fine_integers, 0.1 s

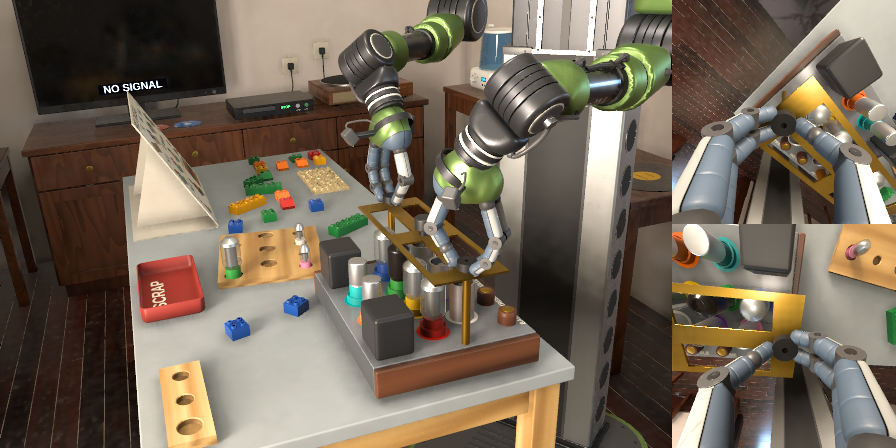R 307 -153 180, 0 -1 -100, -43 -90 1, 17, tips 0 -18 144, 12 16 146, -12 16 146. L 474 79 181, 0 1 -100, 11 -99 -1, 17, tips 0 19 145, 12 -16 146, -12 -15 146. Base. Camera 1205 448 570, -72 -58 -38, -61 79 -6
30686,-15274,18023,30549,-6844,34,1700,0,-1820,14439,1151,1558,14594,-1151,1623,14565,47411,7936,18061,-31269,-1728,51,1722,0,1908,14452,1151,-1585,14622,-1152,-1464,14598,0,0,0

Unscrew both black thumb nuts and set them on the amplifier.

30621,-15172,18183,31263,3155,37,189,0,-518,13942,1151,508,14195,-1152,744,14271,47623,7924,18134,-29203,-11464,-57,224,0,877,14088,1152,-724,14289,-1151,-643,14266,0,1,0
